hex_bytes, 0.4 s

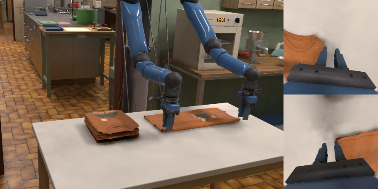R 155 598 1425, -2 100 5, -42 -6 91, 26. L 559 597 1610, -2 100 5, 41 6 -91, 26. Base. Camera 642, 2 30 95, 100 -6 0

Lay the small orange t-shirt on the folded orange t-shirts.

7FB7D169B89E8138019F17F982A69C7668117FF9DC800800800
